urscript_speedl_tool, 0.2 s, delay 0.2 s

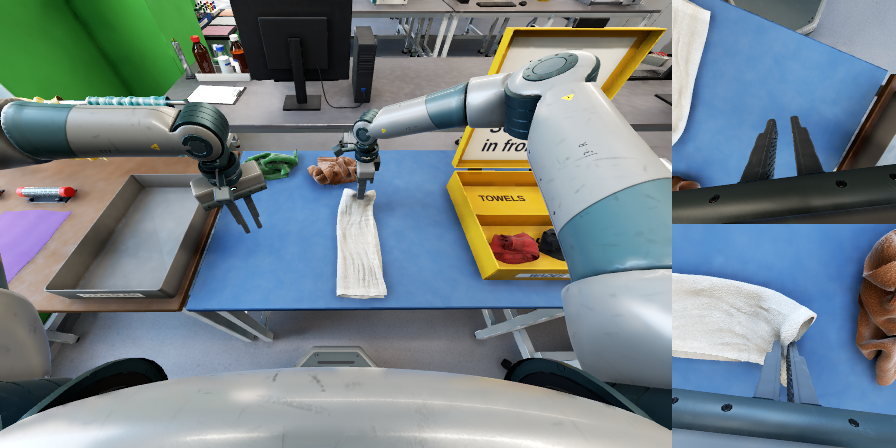R 87 587 547, 0 100 2, 1 -2 100, 8. L -214 467 328, 0 100 0, -87 0 -49, 20. Base. Head 0 54. Camera 658, 0 82 58, 100 0 0

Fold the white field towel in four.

speedl(in_tool([-0.002, -0.088, -0.094, -0.14, 0.00, 0.00]), a=5) # right
rq_move(246) # right
speedl(in_tool([0.000, 0.000, 0.000, 0.00, 0.00, 0.00]), a=5) # left
rq_move(215) # left
set_base([0.000, 0.000, 0.00])
set_head([0.00, 0.00])
